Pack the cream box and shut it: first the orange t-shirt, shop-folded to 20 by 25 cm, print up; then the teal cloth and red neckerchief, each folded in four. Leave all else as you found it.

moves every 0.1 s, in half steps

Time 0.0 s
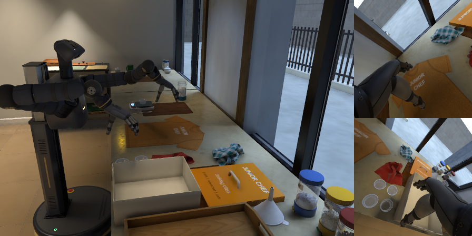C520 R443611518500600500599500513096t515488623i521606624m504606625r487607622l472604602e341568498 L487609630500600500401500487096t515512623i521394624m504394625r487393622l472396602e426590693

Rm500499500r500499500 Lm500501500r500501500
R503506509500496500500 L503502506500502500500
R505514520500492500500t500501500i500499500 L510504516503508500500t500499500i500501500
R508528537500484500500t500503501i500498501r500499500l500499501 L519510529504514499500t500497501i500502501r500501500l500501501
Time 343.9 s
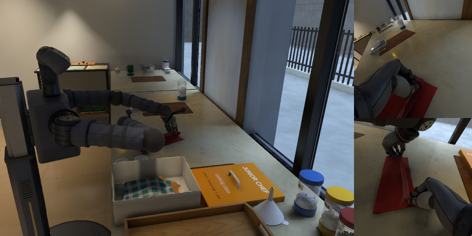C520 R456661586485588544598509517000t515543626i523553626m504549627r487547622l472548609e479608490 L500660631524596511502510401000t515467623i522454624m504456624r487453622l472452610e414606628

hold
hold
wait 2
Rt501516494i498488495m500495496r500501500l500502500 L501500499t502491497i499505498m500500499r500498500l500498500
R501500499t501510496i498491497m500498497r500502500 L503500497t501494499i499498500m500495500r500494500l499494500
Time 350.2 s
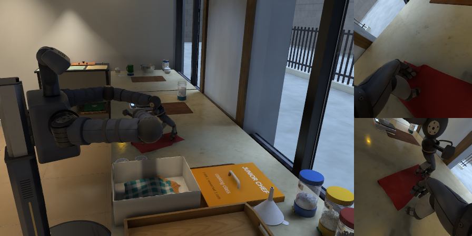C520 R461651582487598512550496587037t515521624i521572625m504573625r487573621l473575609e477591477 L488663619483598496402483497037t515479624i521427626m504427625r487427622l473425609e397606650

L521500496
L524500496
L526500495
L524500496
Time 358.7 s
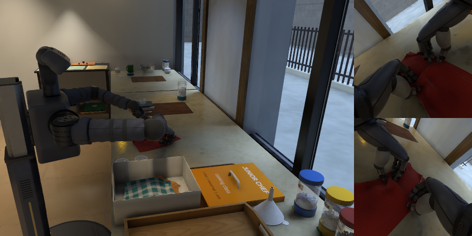C520 R482665604488598513551495586011t515532625i521560625m504556626r487559621l472567610e479599498 L468666624509598484403505477015t515473625i522444626m504442625r487441622l472440609e370610666

Rt500505500i500495500m500494500r500495500l500494500 Lt500494500i500507499m500505500r500506500l500506500
Rt500505500i500495500m500494500r500495500l500494500 Lt500494500i499507498m500505500r500506500l500505500
R501502501t500505500i500495500m500494500r500495500l501494500 Lt500494499m500505500r500506500l500505500
R500504500t500505500i500495500r500495500l501494500 L499508501t499493499i500503499m500505500r500506500l500506500
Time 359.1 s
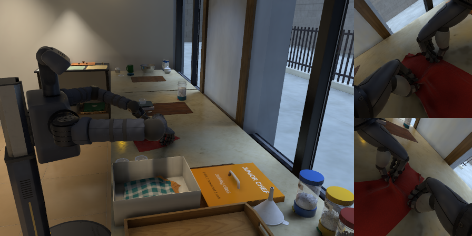C520 R482665604488598513551495586000t515538625i521554626m504549626r487553622l472560610e479599498 L468666624509598484403505477004t516468625i521450625m504448625r487448622l472446609e370610666

R500504500t500506499i500494499r500495500l500494500 Lt499495499m500505500r500505500
R500504500t500506500i500494499r501495500l500494500 Lt499495499i500501500m501500500
R500506500t500506499m500499499l500494499 L499510501t500489497i499505498m500501499
Rt500507499l500495499 Lt501483495i499508497m501502498
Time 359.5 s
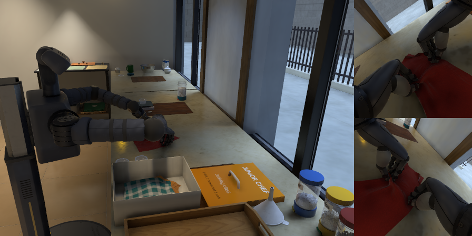C520 R482665604488598513551495586000t515540626i521551626m504547626r488548622l472552610e479600498 L468666624509598484403505477001t516466625i521450625m504450625r487453622l472451609e370610666

R500508500t500506498m500499499r500499500 Lt501483495m500504499
Rt501511496i499493498m501497499
Rt501516493i499491496m501496498
Rt502517493i499490496 L500508500t500483494i498510496m500504498
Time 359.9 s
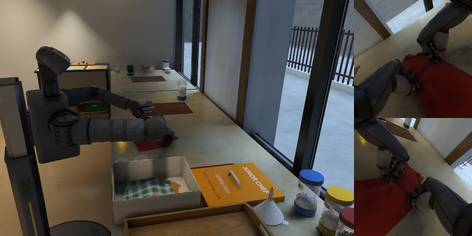C520 R482666604488598513551495586000t515542625i522550625m504545625r488547622l472549609e479600499 L468666624509598484403505477000t516465625i522450626m504451625r487454622l472451609e370610666

R501508501t502516494
hold
R500508500
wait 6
L500510503
hold
L499508501
hold
hold
L501510501
hold
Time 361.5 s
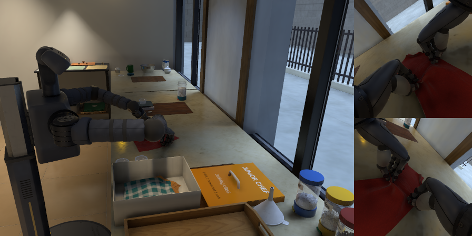C520 R482666604488598513551495586000t515542625i522549625m505545624r488546622l472549609e479600499 L468666624509598484403505477000t516465625i522450625m503451625r487454621l472451609e370610666

hold
R501502501
R500504500499500499500
R500500500499498499500t501510496i499497499m500502500r500504500l500503501
R500496500499496499500t500504498i499500499m499505500r500505500l500504501
R503494500499496499500t500491500i500510501m499519504r500512500l500512500
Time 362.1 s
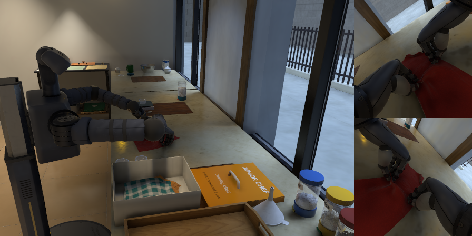C520 R482666604489599512550495586000t515542625i522550625m505546624r488548622l472551609e479600499 L468666624509598484403505477000t516465625i522450625m503451625r487454621l472451609e370610666

R501492501500496497500t500498500i500507501m500507501r500505500l500504500
R501494501500494497500t500491500i500511500m500512501r500510500l500509500
R499496501499492496500t500498500i499503499m500500499r500503500l501503500
R499498501497492497500t500490500i499509499m500510500r500509500l501511500
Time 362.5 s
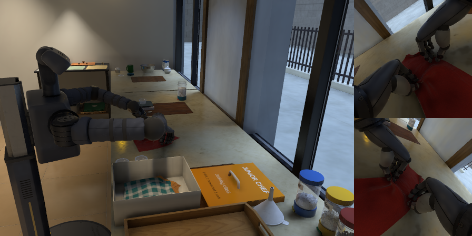C520 R482664604491599511546494589009t515535624i522559626m504559626r488559622l472561610e479598499 L468666624509598484403505477000t516465625i522450625m503451625r487454621l472451609e370610666

R496498501497492497500t500497500i499502500m500502500r500503500l500503500
R497498503499492496500t500490500i500510500m500510500r500510500l500509500
R496500501499492496500t500484500i500515500m500515500r500511500l500515500
R496500501499492496500t500484500i500516500m500515500r500516500l500515500
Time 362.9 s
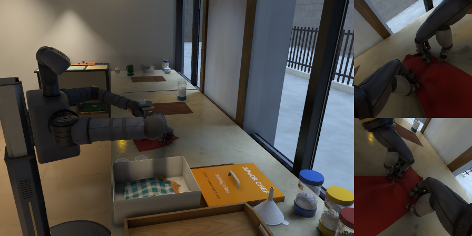C520 R481664604493599509540494591028t515525625i521568625m504569626r488569622l472571610e479598499 L468666624509598484403505477000t516465625i522450625m503451625r487454621l472451609e370610666

R497502503499494496500m500510500l500511499
R497504503499496499500
R499508501499496499500
R499508501
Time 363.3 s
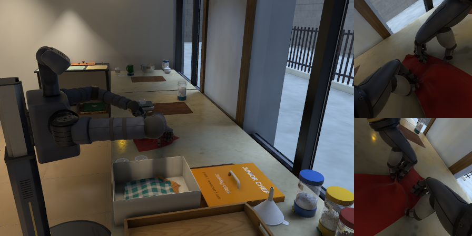C520 R481664604495600508537494593049t515515624i521579626m504579626r488580622l472582609e479598500 L468666624509598484403505477000t516465625i522450625m503451625r487454621l472451609e370610666

R500508503
hold
hold
hold
R500502500
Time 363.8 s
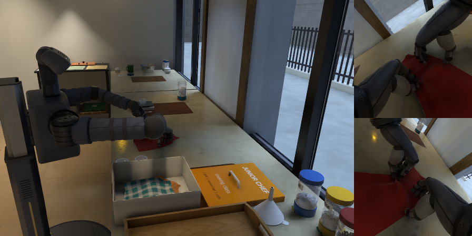C520 R480665605495600508536494593050t515514624i521579626m504579626r488580622l472582609e479598500 L468666624509598484403505477000t516465625i522450625m503451625r487454621l472451609e370610666

R500504500
R500506500
R501506501
R501506501
hold
Rt500507500i500495500m500494500r500495500l500493500
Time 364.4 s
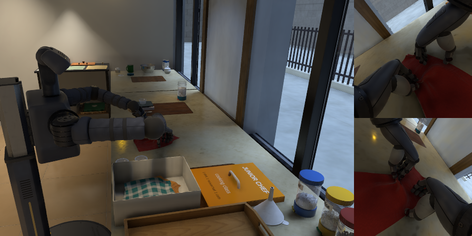C520 R480666605495600508536494593050t515514624i521579626m504579626r488580622l472582609e479599500 L468666624509598484403505477000t516465625i522450625m503451625r487454621l472451609e370610666

R501508499
Ri500494500m500494500r500495500l500494500
R501508501t500505500i500494500m500494500r500495500l500494500
Rt500504500i500494500m500494500r500495500l500494500
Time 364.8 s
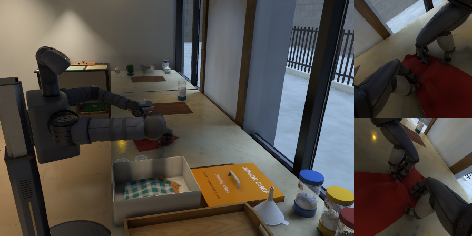C520 R480666604495600508536494593039t515519624i521574626m504573626r488575622l472575609e479599500 L468666624509598484403505477000t516465625i522450625m503451625r487454621l472451609e370610666

R501510501t500504500i500494500m500494500r500495500l500494500
Rt500504500i500494500m500494500r500495500l500495500
Rt500505500i500494500m500494500r500495500l500495500
Rt500505500i500494500m500494500r500495500l500495500
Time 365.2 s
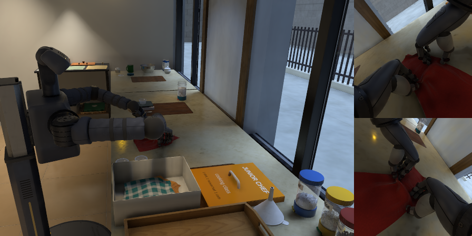C520 R480666605495600508536494593027t515523624i521565626m504564626r488568622l472567609e479599500 L468666624509598484403505477000t516465625i522450625m503451625r487454621l472451609e370610666

Rt500505500i500494500m500494500r500495500l501495500
Rt500505500i500494500m500494500r500495500l501495500
Rt500505500i500493500m500494500r500495500l500495500
Rt500505500i500493500m500494500r500495500l500496500
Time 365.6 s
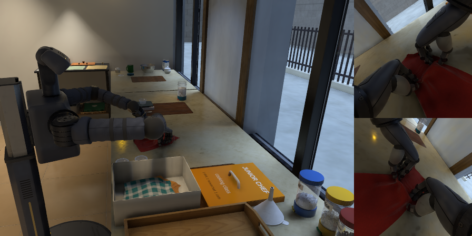C520 R480666605495600508536494593016t515527625i521559626m504558626r488562622l473562609e479599500 L468666624509598484403505477000t516465625i522450625m503451625r487454621l472451609e370610666

Rt500505500i500493500m500494500r500495500l500496500
R501512499t500506500i500493499m500494499r500495500l500496500
Rt500506500i500492498m500494499r500495500l500496500
Rt499506500m500500499r500495500l500495500
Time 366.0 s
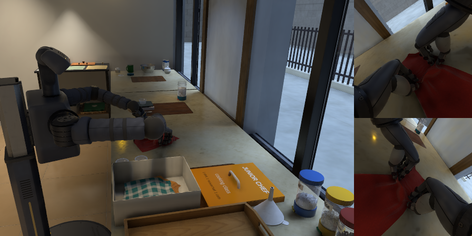C520 R480666605495600509536494593002t516534625i521551626m504551625r488555622l472556609e479599500 L468666624509598484403505477000t516465625i522450625m503451625r487454621l472451609e370610666

Rt499506500r500495500l500495500
Rt499504499i500497499m500499500r500493500l500494500
Rt500509497i499494498m500496500
Rt501514495i499490497m500494499
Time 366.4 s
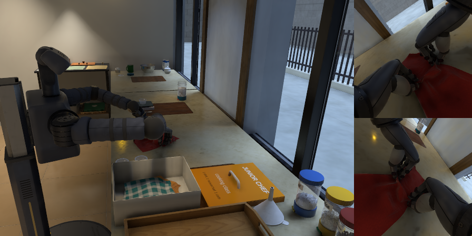C520 R480666605495600508536494593000t516536625i522550626m504551625r488548622l472550609e479599500 L468666624509598484403505477000t516465625i522450625m503451625r487454621l472451609e370610666

R503510500t501516494i498489496m501494498
hold
R501510499
hold
R503512497
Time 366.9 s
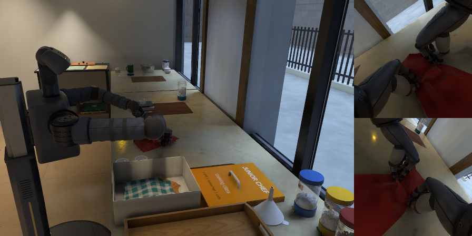C520 R480666605495600509536494593000t516537624i520551626m505549625r488547622l472549609e479599500 L468666624509598484403505477000t516465625i522450625m503451625r487454621l472451609e370610666

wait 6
R501510499
hold
hold
hold
R501508499 L499506501
R501502499 L499502501
R501494499 L500494503
R501486499 L500486503
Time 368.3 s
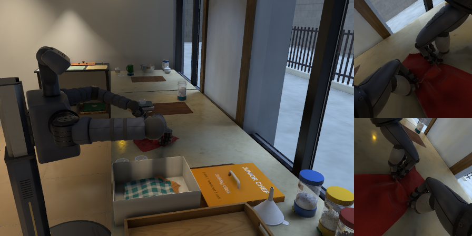C520 R480665605495600508536494593000t516537624i520551626m505549625r488547622l472549609e479599500 L468665624508598484403505477000t516465625i522451625m503451625r487453622l472451609e370610666

R501478499i500489496 L500480500m501505498
R500474497 L500476500
R501474499 L500476500
R500476500 L500476500
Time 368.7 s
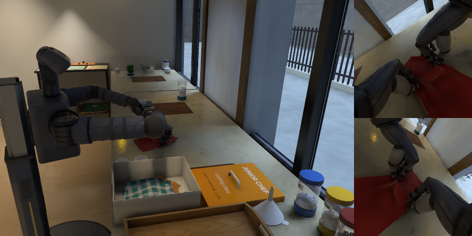C520 R480660605495600508536494593000t516537624i522550626m505549625r488547622l472549609e479596499 L468661624509598484403505477000t516465625i522451625m504451625r487453622l472451609e369608667

R500476500 L500476500
R499474499 L500476500
R500474500 L500478500
R500474500 L500478500
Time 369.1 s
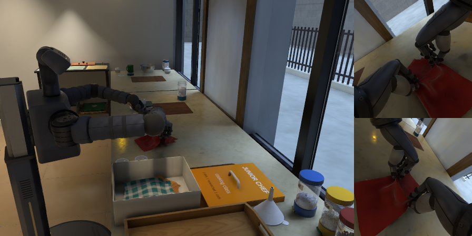C520 R480655605495600508536494593000t516537624i522550626m505549625r488547622l472549609e478594499 L468656624509598484403505477000t516465625i522451625m504451625r487453622l472451609e369606667

R501478499 L499478501
R501480499e499484499 L499480501
R500484500e499484501 L500484500
R500488500 L500490500
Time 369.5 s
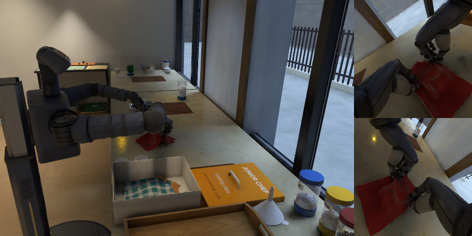C520 R480650605495600508536494593000t516537624i522550626m505549625r488547622l472549609e478591499 L468652624509598484403505477000t516465625i522451625m504451625r487453622l472451609e369604667

L500496500
hold
hold
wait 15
R499492499 L500492500
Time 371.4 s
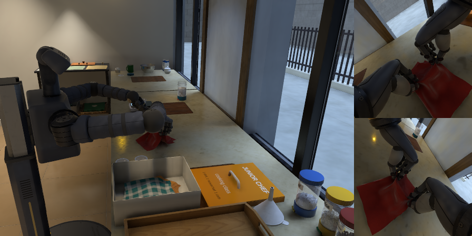C520 R480650605495600508536494593000t516537624i522550626m505549625r488547622l472549609e478590499 L468651624509598484403505477000t516465625i522451625m504451625r487453622l472451609e369604667

R499482499 L500484500
R500472500 L500474500
R500464500 L499468501
R500458500 L499464501e503476500
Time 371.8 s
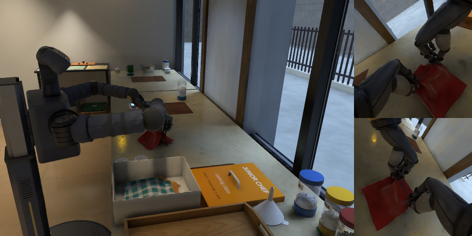C520 R480645605495600508536494593000t516537624i522550626m505549625r488547622l472549609e478588498 L468646624509598484403505477000t516465625i522451625m504451625r487453622l472451609e369602667

R500456500 L500460500
R501456499 L500460500
R500456497 L499460499
R499458499500498500500e496476498 L499460499
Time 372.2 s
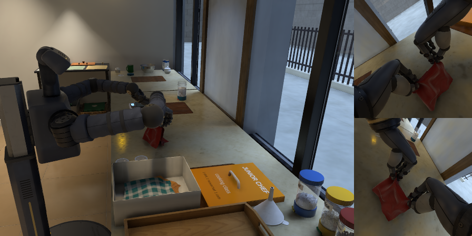C520 R481637605495600508536494593000t516537624i522550626m505549625r488547622l472549609e477584497 L468639624509598484403505477000t516465625i522451625m504451625r487453622l472451609e370597667

R499458499 L497460497500498500500
R496460493500496500500 L495460491500496500500
R495460486500494500500 L490460484501496501500
R493462479499494501500 L488462478501496501500
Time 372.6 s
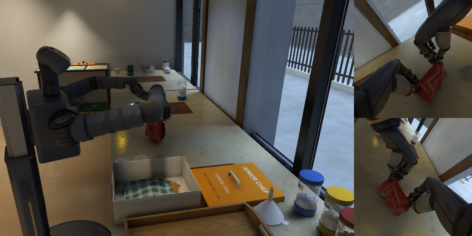C520 R480628604495600508535494594000t516537624i522550626m505549625r488547622l472549609e477580496 L467630623509598484403505475000t516465625i522451625m504451625r487453622l472451609e370593667

R491462476499496501500 L486464474500494500500
R491464476500494500500 L485466473500494500500
R491468476500494500500 L484468474500494500500
R489472474500494503500 L484470471499494501500
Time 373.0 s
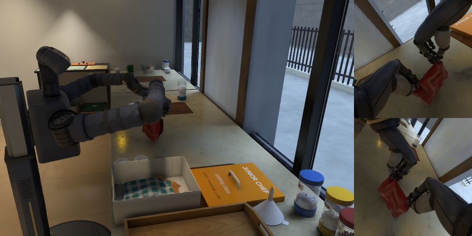C520 R478619598494600508530495595000t516537624i522550626m505549625r488547622l472549609e476578491 L464622617510598485405505470000t516465625i522451625m504451625r487453622l472451609e372590666

R489472474500492503500 L484472468499492501500e509472492
R491474473499492501500 L482474467500492500500
R489476471500492500500e495490474 L481476468501492501500
R488478470500492500500 L481476466500492500500
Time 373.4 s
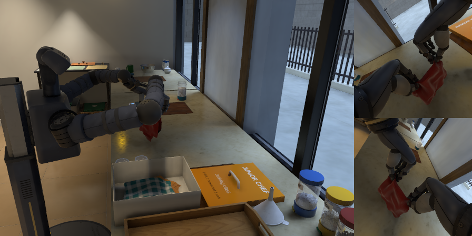C520 R475614593493599507525495597000t516537624i522550626m505549625r488547622l472549609e476577486 L460616610510598485407504465000t516465625i522451625m504451625r487453622l472451609e374584664

R487478469499492501500 L481478463500492500500
R487478469500492503500 L481480463500492500500
R488480470500492503500 L480482464501492501500
R488484470499492501500 L480484464501492501500
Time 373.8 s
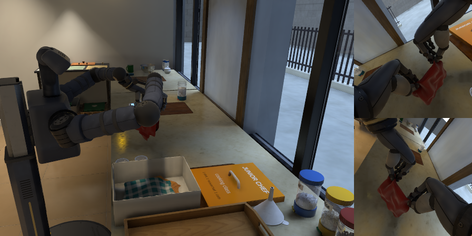C520 R473610587491599507520495598000t516537624i522550626m505549625r488547622l472549609e475577480 L457612603511598485409505460000t516465625i522451625m504451625r487453622l472451609e377580661

R487484469499492501500 L481484463500492500500
R487484469500490500500 L480484464500492500500
R487486469500490500500 L481486463499490501500
R488488470500492503500 L480486461499490501500
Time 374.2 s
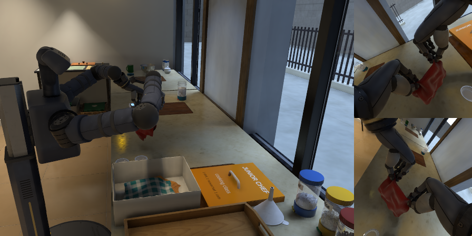C520 R470606579491599506513495599000t516537624i522550626m505549625r488547622l472549609e474577474 L452609594512598486412504453000t516465625i522451625m504451625r487453622l472451609e382576657

R487486469500492503500 L480488461501492501500
R487488469499492501500 L480488461501492501500e520470475
R485488467499490501500 L480490461500492500500e520470472
R485490467499490501500 L480490461500490500500
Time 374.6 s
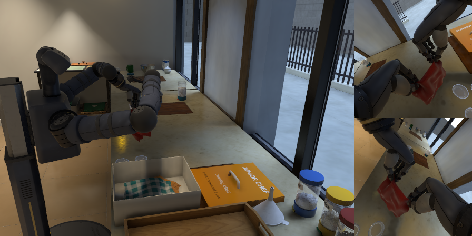C520 R467604573489599505508496600000t516537624i522550626m505549625r488547622l472549609e473578469 L448607587512598487415504448000t516465625i522451625m504451625r487453622l472451609e386570652

R487492469500492500500 L480490461500490500500
R485492470501492501500 L480492461500492500500
R487492469500490503500 L480492461500492500500
R487492469499490501500 L480492461501490501500
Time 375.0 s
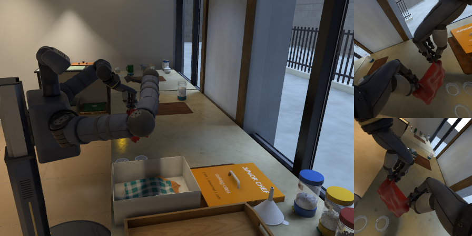C520 R464602567488599505502495600000t516537624i522550626m505549625r488547622l472549609e471580464 L444605579514598488419504442000t516465625i522451625m504451625r487453622l472451609e391565645

R485492470499492501500e491500476 L481492460501490501500e512460461
R484492468499492501500e489500474 L481494460499492501500e501450458
R485494467500490503500e491504476 L480494461500492500500e502454459
R487494471500490503500 L481494463500492500500e501458458
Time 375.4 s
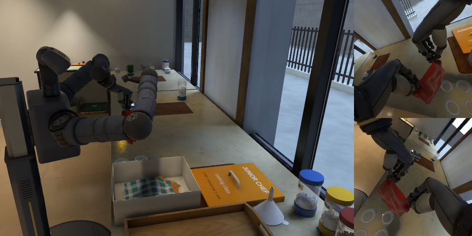C520 R461601560487599504495496600000t516537624i522550626m505549625r488547622l472549609e469580458 L440603570514598489423504437000t516465625i522451625m504451625r487453622l472451609e393556636

R489496474500492500500 L485496467500492500500e494456459
R491498481500494500500 L488498476499494501500e491462467
R492498486 L489496483500496500500e494472476
R496498493499498501500 L495498491500498500500e496486487
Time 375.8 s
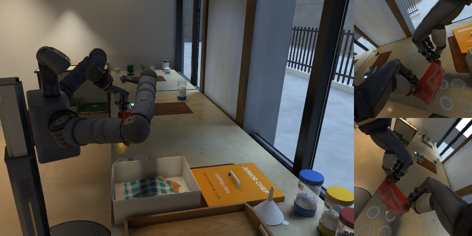C520 R458600554486599503490495599000t515537624i522550626m505549625r488547622l472549609e468581455 L437602563515598490427504432000t516465625i522451625m504451625r487453622l472451609e392548629

hold
R501500501
L499500501
hold
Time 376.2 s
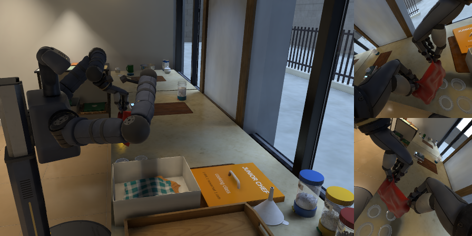C520 R458600554486599503489496599000t515537624i522550626m505549625r488547622l472549609e468581455 L437602563515598490427504432000t516465625i522451625m504451625r487453622l472451609e392547628

hold
hold
hold
hold
